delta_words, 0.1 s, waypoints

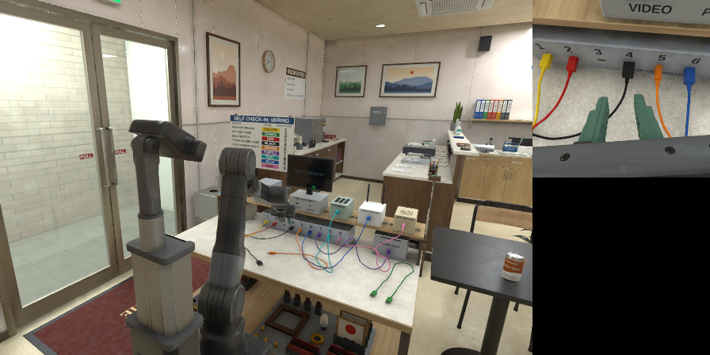R 105 548 1340, 20 77 61, 95 0 -31, 29. Base. Camera 656, 0 24 97, 100 -2 0

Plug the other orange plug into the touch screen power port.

R left 6 down 5 near 16 ccw 13 B500500500
